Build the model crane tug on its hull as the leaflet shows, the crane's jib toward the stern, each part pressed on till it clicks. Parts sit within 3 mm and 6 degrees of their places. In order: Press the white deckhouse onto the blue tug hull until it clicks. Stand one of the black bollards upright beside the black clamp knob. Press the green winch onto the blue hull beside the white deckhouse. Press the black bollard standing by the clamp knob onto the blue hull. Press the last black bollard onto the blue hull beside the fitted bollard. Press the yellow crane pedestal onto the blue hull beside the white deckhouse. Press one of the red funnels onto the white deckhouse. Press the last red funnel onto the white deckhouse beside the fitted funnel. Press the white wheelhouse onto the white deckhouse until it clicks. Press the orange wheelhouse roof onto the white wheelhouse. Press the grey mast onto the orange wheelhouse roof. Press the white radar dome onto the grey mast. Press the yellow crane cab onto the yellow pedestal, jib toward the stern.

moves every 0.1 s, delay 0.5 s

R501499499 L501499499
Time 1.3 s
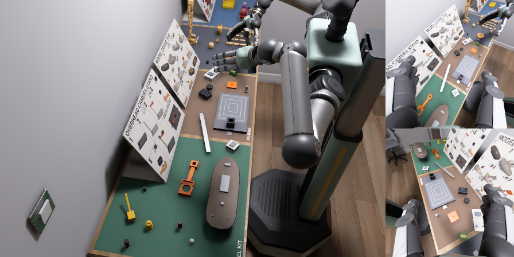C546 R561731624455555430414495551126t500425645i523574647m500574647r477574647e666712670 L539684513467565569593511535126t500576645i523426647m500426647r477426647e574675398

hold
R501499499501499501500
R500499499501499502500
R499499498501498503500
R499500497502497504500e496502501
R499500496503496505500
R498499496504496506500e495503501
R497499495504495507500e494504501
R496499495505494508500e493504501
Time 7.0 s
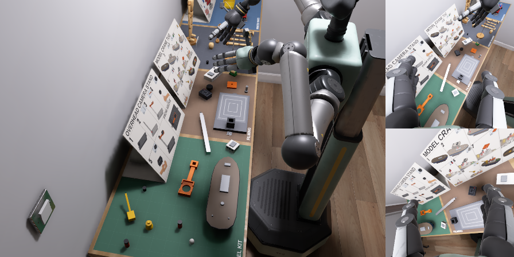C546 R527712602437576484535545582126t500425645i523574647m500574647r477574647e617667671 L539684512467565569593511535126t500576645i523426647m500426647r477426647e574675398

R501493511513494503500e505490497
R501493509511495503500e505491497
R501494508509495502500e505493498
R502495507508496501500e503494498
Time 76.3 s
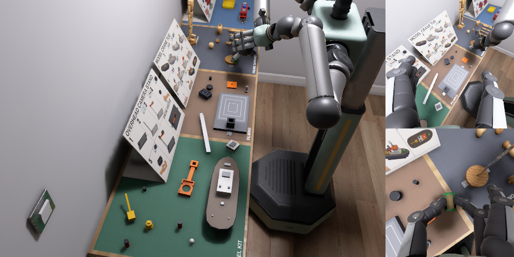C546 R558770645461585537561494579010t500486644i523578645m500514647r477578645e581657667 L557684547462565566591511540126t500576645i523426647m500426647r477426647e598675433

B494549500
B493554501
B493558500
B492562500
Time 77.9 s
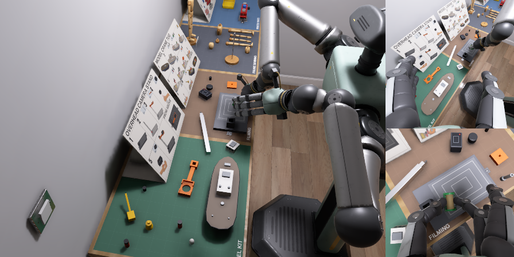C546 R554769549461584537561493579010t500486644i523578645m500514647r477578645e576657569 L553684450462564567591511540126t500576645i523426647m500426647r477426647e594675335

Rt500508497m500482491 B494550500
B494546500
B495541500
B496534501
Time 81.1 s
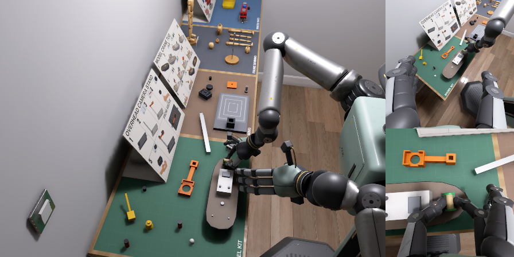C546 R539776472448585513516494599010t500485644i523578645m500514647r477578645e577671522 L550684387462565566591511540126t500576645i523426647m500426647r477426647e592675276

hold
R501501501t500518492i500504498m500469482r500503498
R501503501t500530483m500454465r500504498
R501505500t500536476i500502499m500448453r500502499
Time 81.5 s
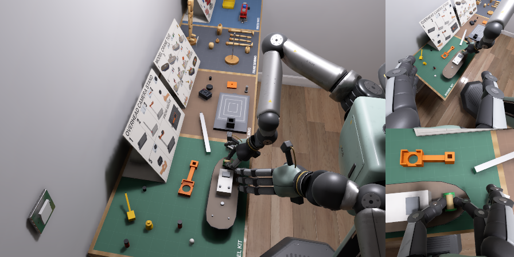C546 R539777472449585515518494598010t500485644i523578645m500514647r477578645e575672521 L550684387462565566591511540126t500576645i523426647m500426647r477426647e592675276

R501506500i500499500r500499500
R502508501t500534478i500498501m500447452
R502511501500500499500t500534476i500498501m500448454r500497501
R502513501
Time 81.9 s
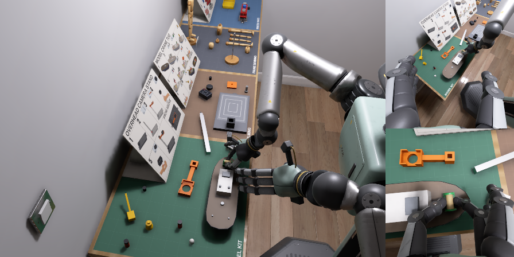C546 R539778472449584515518494598009t500487644i523581644m500514647r477581644e576672521 L550684387462565566591511540126t500576645i523426647m500426647r477426647e592675276

R502514501
R500500501500500500500
R501500501499500499500
hold
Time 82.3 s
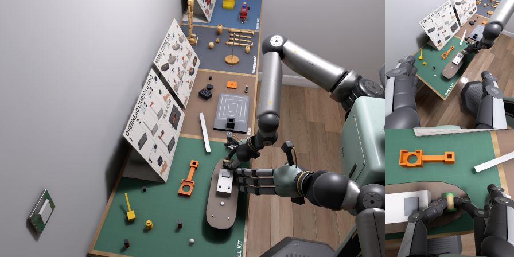C546 R539778472448584516519493598008t500488643i523579645m500514647r477579644e575673520 L550684387462564566591511540126t500576645i523426647m500426647r477426647e592675276

hold
hold
hold
R502499501498499500500
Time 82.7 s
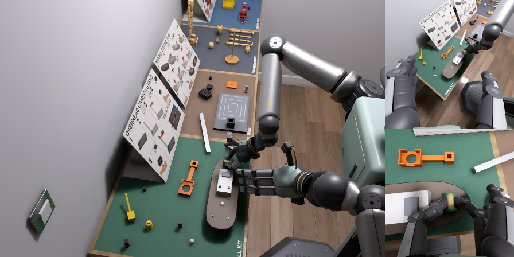C546 R539778472449584517519492598008t500488643i523578645m500514647r477578645e574672518 L550685387462565566591511540126t500576645i523426647m500426647r477426647e592675276

R502497501
hold
hold
hold
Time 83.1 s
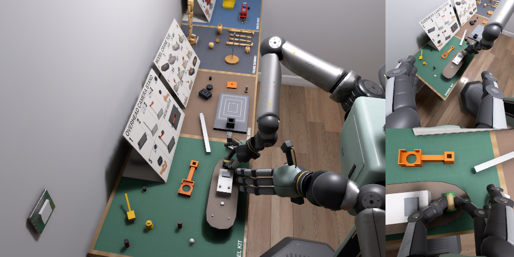C546 R539778472449584517519492598008t500488643i523578645m500514647r477578645e574672518 L550684387462564566591511540126t500576645i523426647m500426647r477426647e592675276

R502498501t500519491m500467482
Rt500499500m500499500
Rm500501500
hold
R501495501t500500499m500501500
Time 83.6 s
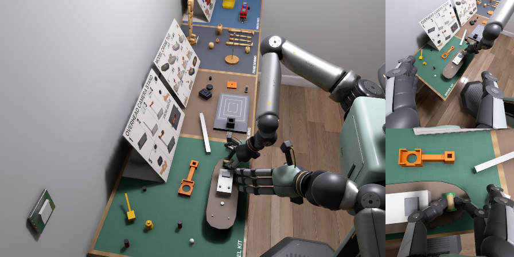C546 R539778472449585516519493598008t500488643i523578645m500514647r477578645e574672519 L550684387462565566591511540126t500576645i523426647m500426647r477426647e592675276

R501490501m500501499
R502482501t500496500i500502499m500505500r500502499
R502478500t500493501i500513493m500506500r500512494
R501485500i500514492m500505500r500514492
Rt500495501i500516490r500514492
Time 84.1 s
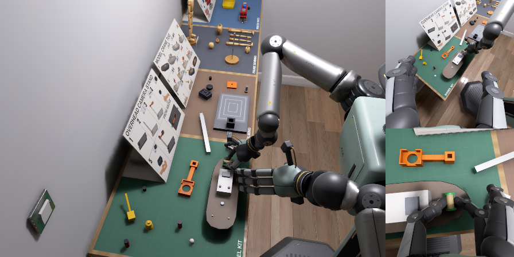C546 R539778472449584515519493598013t500485644i523578645m500516647r477578645e575672520 L550684387462565566591511540126t500576645i523426647m500426647r477426647e592675276

Rt500496501i500513491r500513491
Ri500510492r500511492
R501498501t500497501i500506495m500501500r500508494
R499493507t500494501m500505500
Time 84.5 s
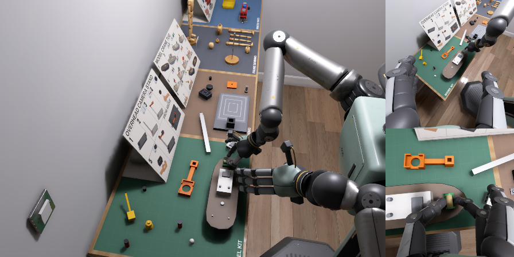C546 R539770472448584515519494598020t500482644i523585642m500520647r477584642e577667521 L550684387462565566591511540126t500576645i523426647m500426647r477426647e592675276

R495488515500501500500t500494500
R491487527500503501500t500495500i500504496r500501499
R489489537500505502500m500502500r500502498e526497525
R486491547501507503500
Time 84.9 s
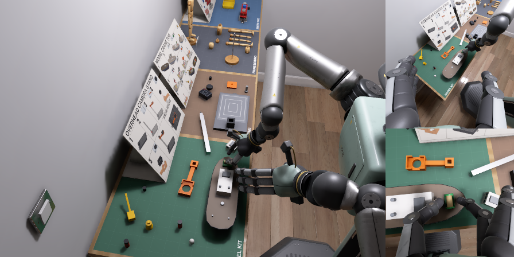C546 R539770472449585515519493598026t500478645i523600632m500521647r477600632e578667521 L550684387462565566591511540126t500576645i523426647m500426647r477426647e592675276

R485492554501508503500m500501500
R485494558501507503500e541520536
R487495559501507503500e540523532
R488496560501508503500
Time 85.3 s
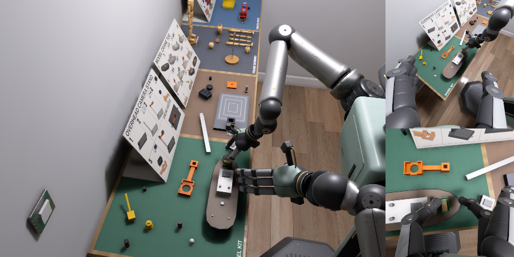C546 R536766480449584517522493597036t500472645i523599632m500526647r477601631e586665531 L550684387462564567591511540126t500576645i523426647m500426647r477426647e592675275

R488496559501508503500e532518519
R490497560502508503500e530519516
R492498560502508503500e526514512
R493498560502508503500e522508508
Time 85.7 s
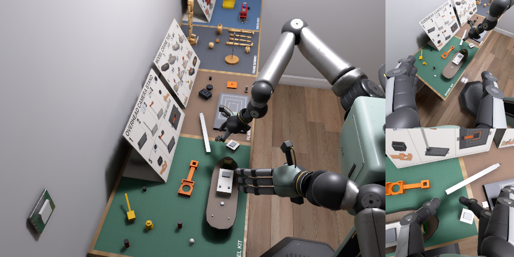C546 R529763504448582524532493594037t500471645i523599632m500527647r477601631e603672545 L550684387462565566591511540126t500576645i523426647m500426647r477426647e592675275

R494498561502508503500
R495499560502507503500
R496499560502507503500
R498501560502508503500
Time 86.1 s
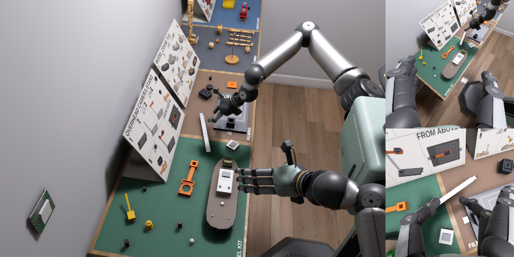C546 R523762530448579531544493590038t500471645i523599632m500527647r477601631e616678552 L550684387462565566591511540126t500576645i523426647m500426647r477426647e592675275

R500501560502508503500
R502502559502508503500e502502501
R502503559502508503500
R503504559502508503500
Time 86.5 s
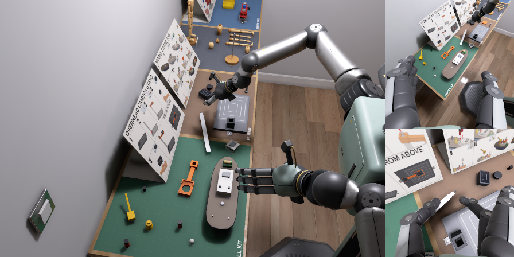C546 R520762557449577539554493584038t500471645i523599632m500527647r477601631e624682555 L550684387462565566591511540126t500576645i523426647m500426647r477426647e592675276

R506506559503508502500
R507508557503508502500
R508511556503508502500
R509515554502507502500
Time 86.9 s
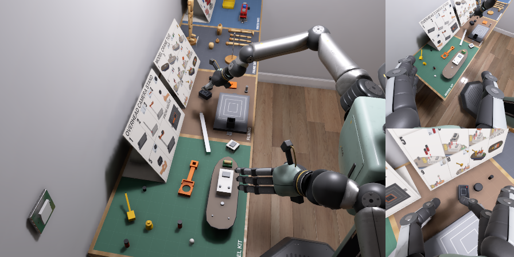C546 R519763584451574547564494577038t500471645i523599632m500527647r477601631e625684556 L550684387462565566591511540126t500576645i523426647m500426647r477426647e592675276

R509519547502506502500
R509522537502506502500
R508524528502505502500
R506525519
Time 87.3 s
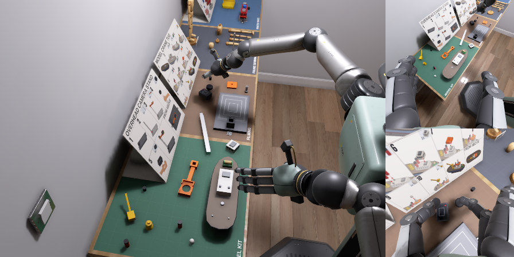C546 R521766610455571554573494568038t500471645i523599632m500527647r477601631e621687555 L550684387462565566591511540126t500576645i523426647m500426647r477426647e592675276

R504523510
R503517504
R502512501
R501506499
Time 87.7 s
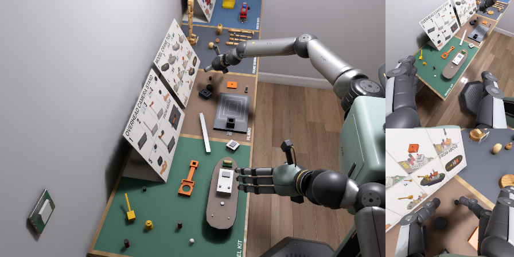C546 R524777631459568561579494561038t500471645i523599632m500527647r477601631e613694552 L550684388462565566591511540126t500576645i523426647m500426647r477426647e592675276

hold
hold
hold
hold
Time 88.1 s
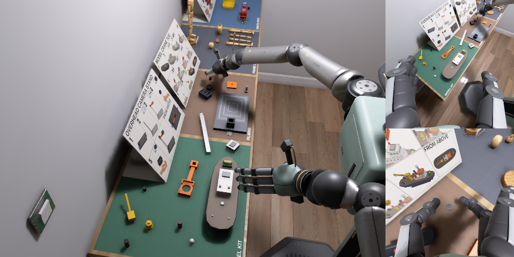C546 R525785635459568561580494560038t500471645i523599632m500527647r477601631e609700549 L550684388462565566591511540126t500576645i523426647m500426647r477426647e592675275

hold
R501498498
R501497498
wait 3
R501502497t500504500i500503497m500496500r500502498
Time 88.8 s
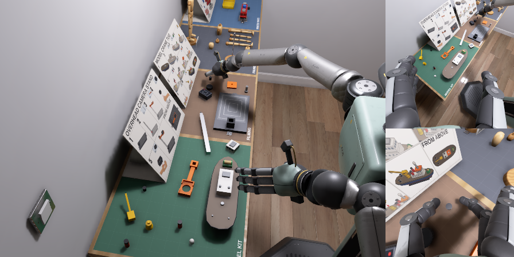C546 R525786635459567561580494560038t500471645i523599632m500527647r477601631e608701549 L550684388462565566591511540126t500576645i523426647m500426647r477426647e592675275

R502506495t500502499m500497499
R502509495t500505499i500502499m500492498r500499500
R502509497t500502500i500504496m500498500r500502498
R501507498t500501500m500498500
R501505498t500504499i500499500m500494499r500502498
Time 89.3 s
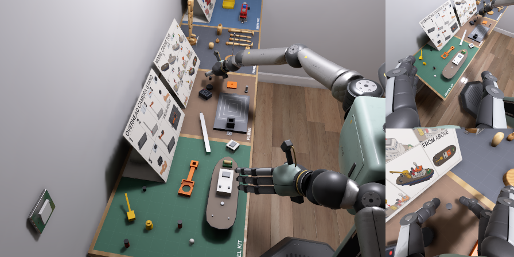C546 R525786634459567561580494560038t500471645i523599632m500527647r477601631e608701549 L550684388462565566591511540126t500576645i523426647m500426647r477426647e592675275

Rt500501500i500502499m500500501r500504496
Rt500502500i500501500m500497500r500503497
Rt500500501i500502499m500503501r500503498
hold
